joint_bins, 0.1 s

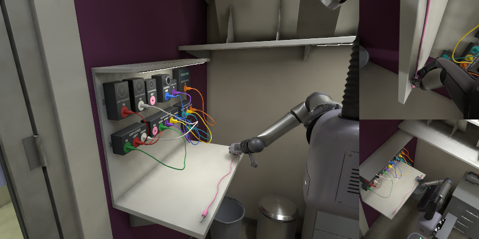R joints 48 96 90 110 -6 48 -125, 393 -522 10, 8 -78 -62, 100 10 0, 0, tips 13 31 104, 13 48 106, 5 37 63, -8 34 55. Torso joints 801. Base. Camera 192 539 534, 43 -85 -30, -90 -44 -4

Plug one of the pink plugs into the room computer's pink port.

128 128 128 128 128 128 128 0 128 129 128 128 128 128 128 128 128 128 128 128 128 128 128 128
